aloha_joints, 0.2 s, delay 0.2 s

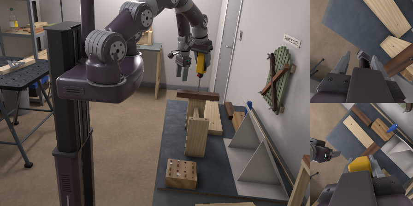R joints -54 55 -3 68 0 37 0, 422 309 1232, 23 31 -92, 81 -59 0, 46. L joints 45 45 6 111 2 18 -20, 325 451 1101, 1 -1 -100, 44 -90 1, 66. Torso joints 961. Base. Camera 280 -1007 1572, -6 91 -41, 99 9 6
[0.784, 0.779, 0.102, 1.944, 0.033, 0.319, -0.354, 0.70, -0.940, 0.969, -0.058, 1.186, 0.002, 0.648, -0.003, 0.49, 0.961, 0.000, 0.000, 0.000]

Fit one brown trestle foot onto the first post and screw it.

[0.783, 0.777, 0.102, 1.946, 0.032, 0.320, -0.353, 0.70, -0.939, 0.949, -0.060, 1.193, -0.001, 0.665, 0.013, 0.39, 0.960, 0.000, 0.000, 0.000]
